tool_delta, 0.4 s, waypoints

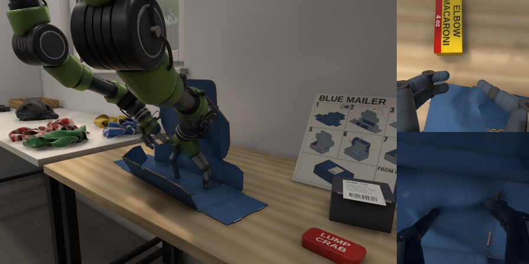R -21 309 790, 14 97 20, 82 0 -58, 90, tips 0 -52 146, 12 47 147, -12 61 145. L -149 296 1058, 26 89 36, 74 6 -68, 45, tips 0 32 130, 12 -30 131, -12 -30 130. Base. Camera 330, 0 21 98, 100 -1 0

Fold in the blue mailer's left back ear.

R503500503499500500488t500503500i500500500m500479501 L530491503506502501497t500498500i500501500m500501500
